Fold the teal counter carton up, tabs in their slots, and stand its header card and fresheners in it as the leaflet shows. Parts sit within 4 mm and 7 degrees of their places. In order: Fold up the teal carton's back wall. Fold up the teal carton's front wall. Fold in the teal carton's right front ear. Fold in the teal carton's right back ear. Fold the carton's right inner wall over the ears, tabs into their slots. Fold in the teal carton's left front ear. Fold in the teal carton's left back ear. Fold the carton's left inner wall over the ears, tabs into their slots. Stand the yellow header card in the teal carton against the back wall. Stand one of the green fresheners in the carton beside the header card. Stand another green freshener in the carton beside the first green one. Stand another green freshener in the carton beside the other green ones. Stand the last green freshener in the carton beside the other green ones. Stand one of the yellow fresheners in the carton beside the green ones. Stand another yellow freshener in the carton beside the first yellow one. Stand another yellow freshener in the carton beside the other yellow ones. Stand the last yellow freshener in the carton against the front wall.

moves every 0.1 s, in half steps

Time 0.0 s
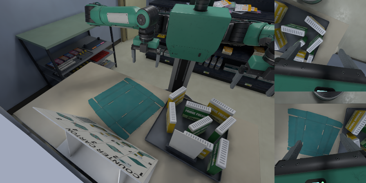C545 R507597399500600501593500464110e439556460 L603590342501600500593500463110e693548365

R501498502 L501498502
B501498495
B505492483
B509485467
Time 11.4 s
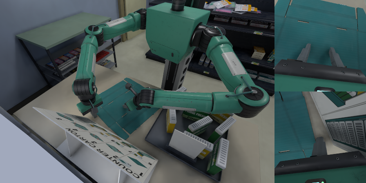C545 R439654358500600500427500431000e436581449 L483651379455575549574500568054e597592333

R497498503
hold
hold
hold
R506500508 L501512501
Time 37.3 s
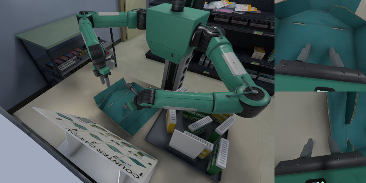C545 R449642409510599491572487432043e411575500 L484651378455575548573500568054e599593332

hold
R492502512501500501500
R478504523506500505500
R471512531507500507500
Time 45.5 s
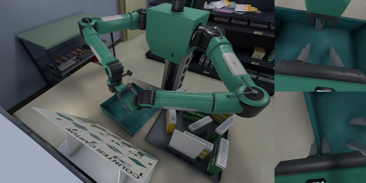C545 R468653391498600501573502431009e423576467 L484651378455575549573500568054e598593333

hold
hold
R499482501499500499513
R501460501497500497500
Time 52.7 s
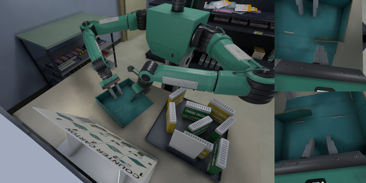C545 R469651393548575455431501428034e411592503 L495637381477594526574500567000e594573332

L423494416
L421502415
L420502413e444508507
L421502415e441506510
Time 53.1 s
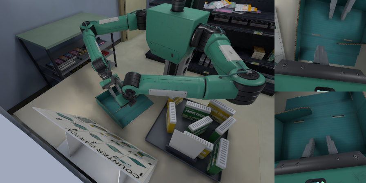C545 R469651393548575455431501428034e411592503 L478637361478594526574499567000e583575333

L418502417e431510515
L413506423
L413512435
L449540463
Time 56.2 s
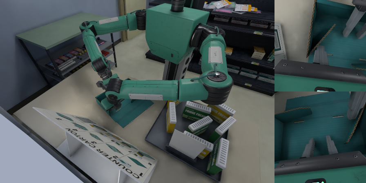C545 R469651393548575455431501428034e411592503 L463648366477594525574500567000e567580337

L555450447497506500500
L555448456489534500500
L566460471480564498500e534468493
L573478478473580497500
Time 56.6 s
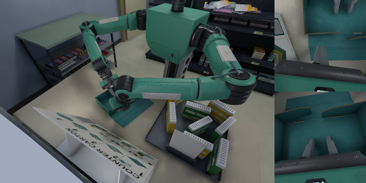C545 R469651393548575455431501428034e411592503 L477638357483596522589505546000e578574334

L576494478469586498500
L577502479472590498500
L577504482473592497500
L576508489479594496500e542492496
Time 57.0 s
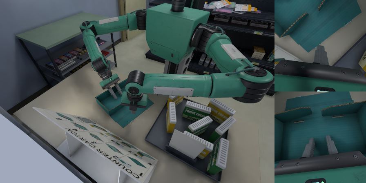C545 R469651393548575455431501428034e411592503 L494638352494600508597508478000e588572333

L571510495483590495500e541490497
L557510498489574495500
L540508499493554496500
L523504499497530497500
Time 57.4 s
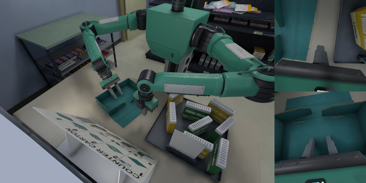C545 R469651393548575455431501428034e411592503 L506640351499600500570501429000e597571332

hold
hold
hold
hold
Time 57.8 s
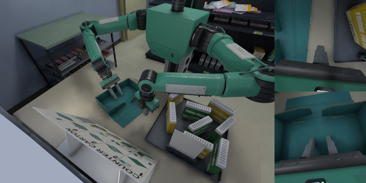C545 R469651393548575455431501428034e411592503 L507640351500600500567500426000e598571332

hold
L499498501
hold
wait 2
R501514499 L500514500500500500540
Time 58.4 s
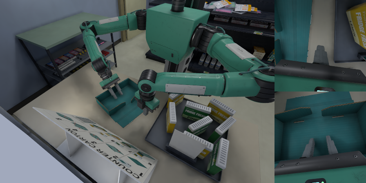C545 R469651393548575455431501428034e411592503 L507640352500600500567500426000e597571332

L499532501500500500540
L499546501500500500534
L497552503
L497544506
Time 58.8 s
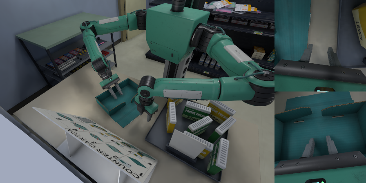C545 R469651393548575455431501428034e411592503 L507649352500600500567500426044e596575332

L497532506
L496520504
L496510504
L493504507
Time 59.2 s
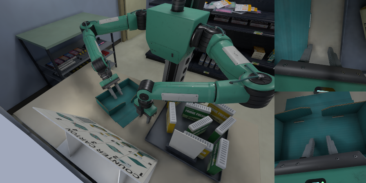C545 R469651393548575455431501428034e411592502 L506653353500600500567500426045e594578332

L489504512
L492500509501500501500
L493494507503500503500
R503514497 L495488509506500505500
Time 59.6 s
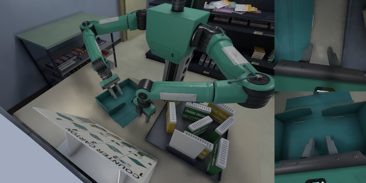C545 R469651393548576455431501428034e411592503 L505653354500600500567500426042e593578332

L493482510509500508500
L490476513509500508500
L489472514509500508500e508490500
L485470519509502508500
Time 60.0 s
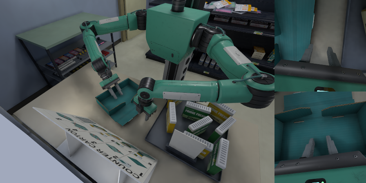C545 R469651393548575455431501428034e411592503 L504649355495600505567507427042e596577332

L481470523509502508500
L479474525507500507500
L479478525506500505500
L481484523
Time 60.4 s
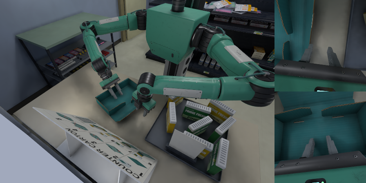C545 R469651393548575455431501428034e411593503 L501643358492599509567513427042e596575332

L485490519
hold
L496500507
hold
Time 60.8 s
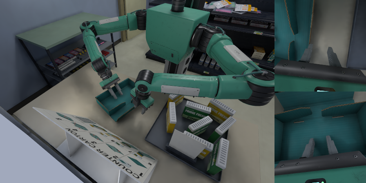C545 R469651393548575455431501428034e411593502 L500642360491599510567513427043e594575332

hold
L511502491499502499500
L523504475494500495500
L529510469493500493500
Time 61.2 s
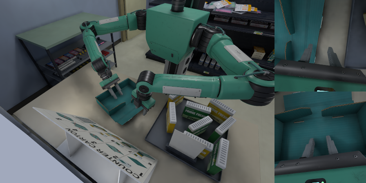C545 R469651393548575455431501428034e411593502 L502642357493599508567511427044e596575332

L530518468491500492500
L522532477490500490500
L511540488490500490500
L503538497e480506501
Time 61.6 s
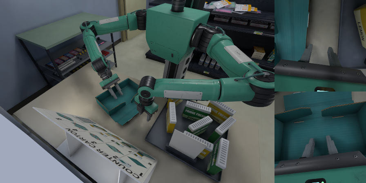C545 R469651393548575455431501428034e411593502 L506649352500600501567501426044e596576332

L497530503
L492516512
L488504516503500503500
L486490515509500508500
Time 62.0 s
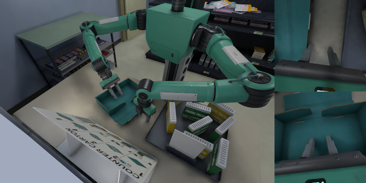C545 R469651393548575455431501428034e411592502 L505653354499600501567501426044e594577332

L490478510512500511500
L488468513515500514500
L485464516516500515500
L484462520516500515500
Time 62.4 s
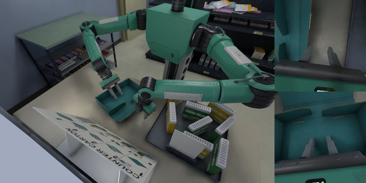C545 R469651393548575455431501428034e411592502 L502647357490599512566516427044e598578332

L481462523513500512500
L478464526509500508500
L474464528506500505500
L471468531500500503500
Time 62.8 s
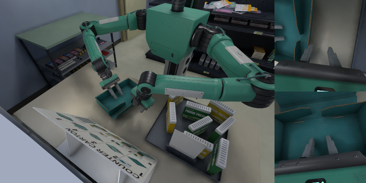C545 R469651393548575455431501428034e411592502 L497639363483597519565525428044e597577332

L471472533497500500500
L470478535497500497500e455482504
L470486535e449480507
L470494535497500497500e452488507
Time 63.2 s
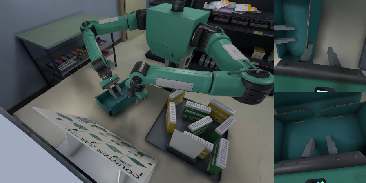C545 R469651393548575455431501428034e411592502 L491634370485597517566523428044e588573333

L471500533497500497500
L473506532
L475514529503500503500
L479522525
